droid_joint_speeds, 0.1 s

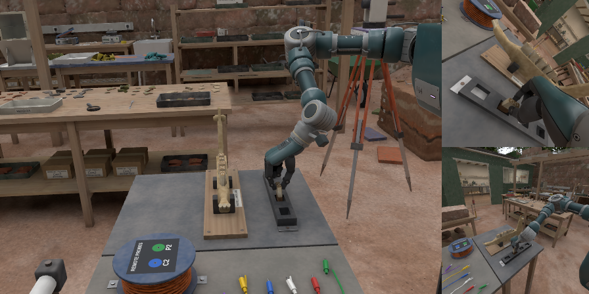R joints 92 20 -120 114 -140 72 -73, 485 27 66, 1 -6 -100, 100 7 1, 0, tips 15 36 124, 16 59 125, 6 43 70, -10 40 62, -21 40 56. Torso joints 770. Base. Camera 598 1024 558, 4 -94 -35, -100 -3 -4

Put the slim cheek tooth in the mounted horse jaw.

[0.00, 0.00, 0.00, 0.00, 0.00, 0.00, 0.00, 1.00, 0.000, 0.000, 0.000, 0.000, 0.000, 0.000, 0.000, 0.001, -0.017, 0.000, 0.000, -0.018, 0.000, 0.000, 0.000, 0.000, 0.000, 0.000, 0.00]
